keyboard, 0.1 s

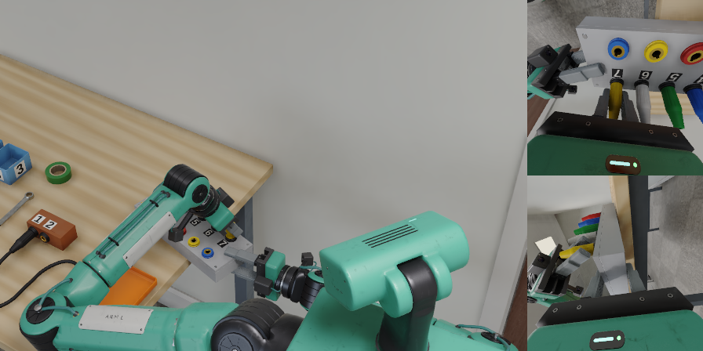R -75 1416 1274, -90 0 44, 0 100 0, 40. L -72 1366 1325, 41 87 29, -58 1 81, 21. Camera 1438, 0 68 74, 100 0 0

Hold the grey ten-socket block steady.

R> x10 L> q6 x21
